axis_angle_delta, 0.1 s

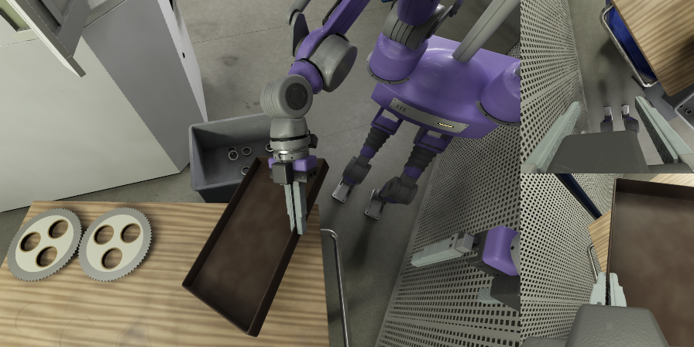R 617 -174 931, 57 47 -67, 9 -85 -52, 4. L 591 51 1011, 0 0 -100, 0 -100 0, 80. Camera 753 -148 1402, -37 -28 -89, -53 84 -5

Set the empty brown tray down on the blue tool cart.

right position: 1.9 3.3 -2.3; rotation: -0.94 -0.18 0.30 10.2; gripper: 0.0
left position: 0.0 0.0 0.0
